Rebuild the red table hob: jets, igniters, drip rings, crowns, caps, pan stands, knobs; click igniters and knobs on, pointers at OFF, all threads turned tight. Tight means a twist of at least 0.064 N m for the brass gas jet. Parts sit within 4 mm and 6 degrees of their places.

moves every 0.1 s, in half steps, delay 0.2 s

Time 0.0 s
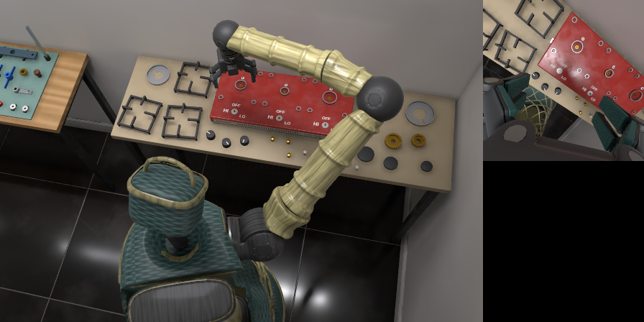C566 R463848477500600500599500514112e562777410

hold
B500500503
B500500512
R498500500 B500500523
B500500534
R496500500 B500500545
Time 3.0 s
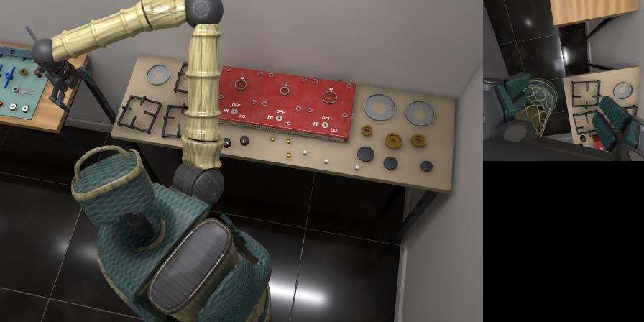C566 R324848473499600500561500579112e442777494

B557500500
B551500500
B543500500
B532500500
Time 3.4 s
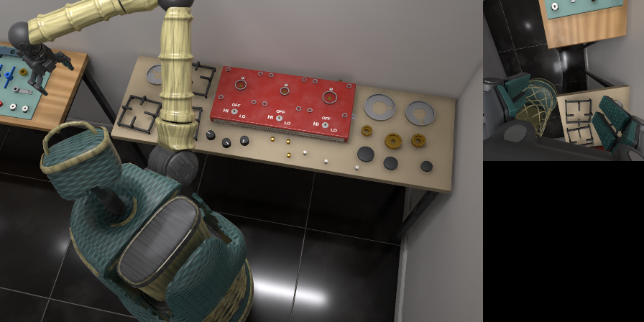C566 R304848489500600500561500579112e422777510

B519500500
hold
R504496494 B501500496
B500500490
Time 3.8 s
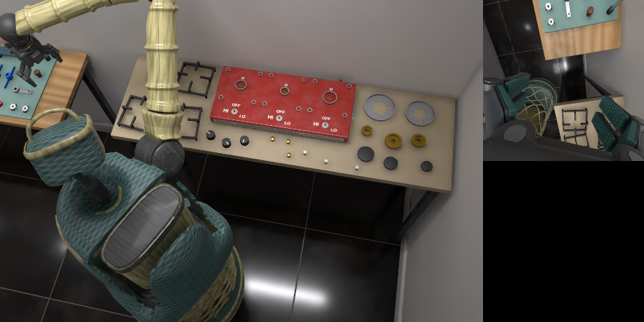C566 R297848495500600500561500579112e415777515

B500500483
B499500476
B499500469
R504498498 B500500463
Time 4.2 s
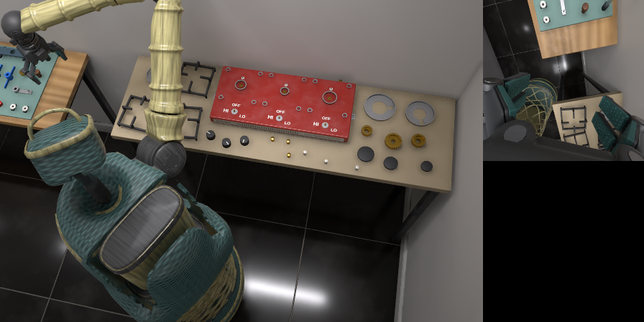C566 R304848499500600500565500576112e422777514

B500500457
B500500452
B500500447
B500500441
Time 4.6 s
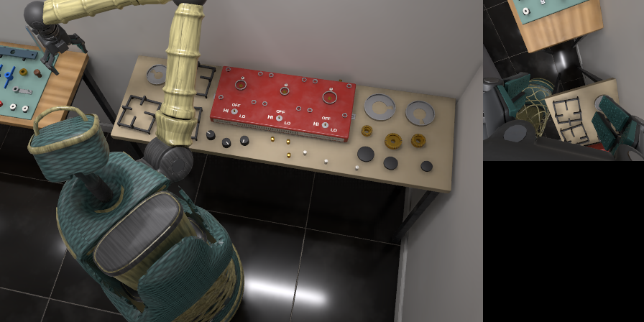C566 R323848508500600500574500567112e442777507

R500498500 B500500437
B500500432
B500500429
R500500498 B500500426
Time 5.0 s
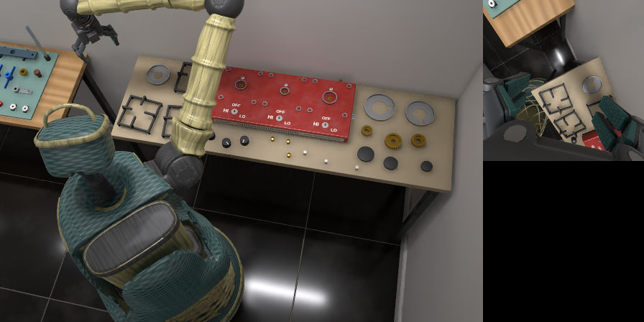C566 R353848516500600500586500551112e470777492

R500500498 B500500423
B500500420
B500500419
B500500418
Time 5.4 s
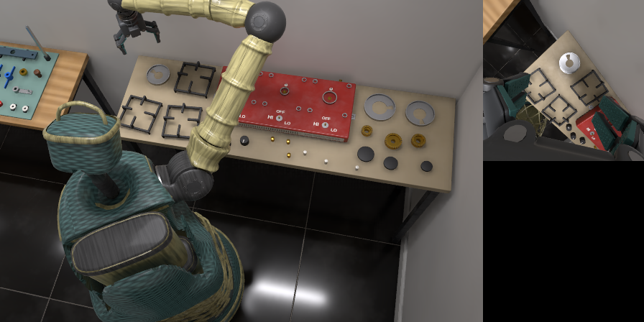C566 R390848519500600500596500529112e498777468

B500500417
B500500417
B500500418
B500500418
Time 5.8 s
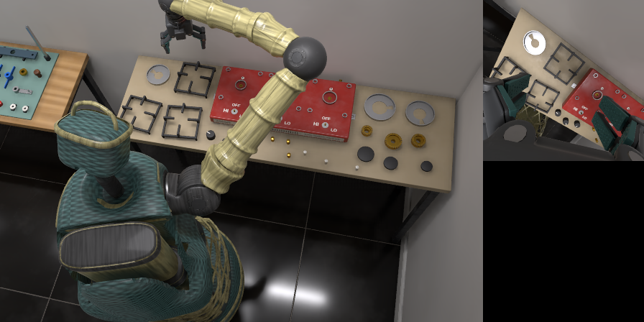C566 R430848511500600500600500504112e522777435

B500500419
B500500422
B500500425
B500500427
